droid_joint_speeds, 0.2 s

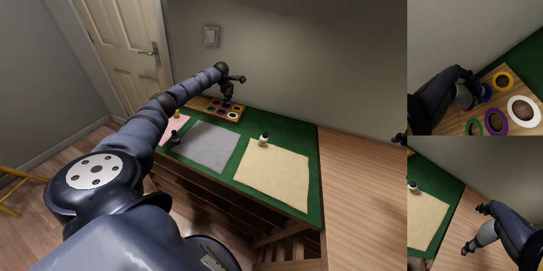R joints 107 45 -78 112 -102 90 -120, 520 -150 257, 0 0 -100, 100 10 0, 96, tips 15 -12 123, 21 106 124, 4 106 125, -13 107 122, -28 104 102. L joints 75 43 -60 54 56 -64 23, 729 429 65, 0 0 -100, -97 -24 0, 25, tips 15 -26 124, 24 -66 125, 6 -66 125, -10 -43 56, -22 -42 51. Torso joints 576. Base. Camera 110 54 489, 52 47 -72, 67 -74 0

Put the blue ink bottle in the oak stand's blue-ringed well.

[0.00, 0.00, 0.00, 0.00, 0.00, 0.00, 0.00, 0.00, 0.000, 0.000, 0.000, 0.000, 0.000, 0.000, 0.000, 0.000, 0.000, 0.000, 0.000, 0.000, 0.000, 0.000, 0.000, -0.09, -0.01, 0.00, -0.02, -0.03, 0.09, 0.02, 0.89, 0.000, 0.000, 0.000, 0.000, 0.000, 0.000, 0.000, 0.000, 0.000, 0.000, 0.000, 0.000, 0.000, 0.000, 0.000, 0.000, 0.000, 0.000, 0.00]
